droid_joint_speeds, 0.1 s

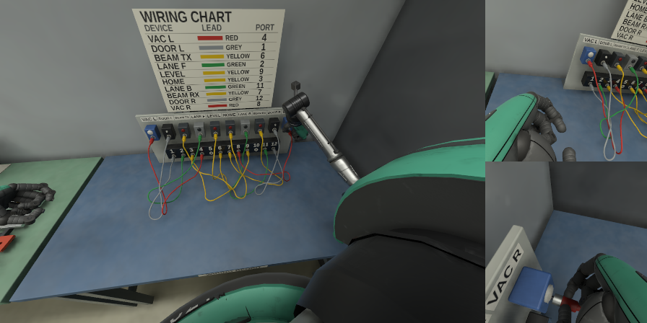R joints 18 39 2 97 10 -100 123, 498 -493 175, 56 5 -83, -39 -87 -31, 2, tips 17 34 106, 18 57 108, 7 45 63, -11 43 55, -22 42 51. L joints 28 67 -29 87 121 -59 -3, 480 289 224, -22 -73 -65, -97 24 5, 11, tips 18 -28 106, 17 -65 108, 6 -43 74, -10 -40 66, -21 -39 60. Torso joints 386. Base. Head -28 45. Camera 78 -37 596, 61 -33 -72, -47 -88 1

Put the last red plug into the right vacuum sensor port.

[0.14, -0.01, -0.06, -0.14, -0.02, 0.02, -0.04, 1.00, 0.000, 0.000, 0.000, 0.000, 0.000, 0.000, 0.000, 0.000, 0.000, 0.000, 0.000, 0.000, 0.000, 0.000, 0.000, 0.02, -0.02, -0.01, -0.02, -0.02, -0.01, 0.00, 0.88, 0.000, 0.000, 0.000, 0.000, 0.000, 0.000, 0.000, 0.000, 0.000, 0.000, 0.000, 0.000, 0.000, 0.000, 0.000, 0.000, 0.000, 0.000, 0.00, 0.00, 0.00]
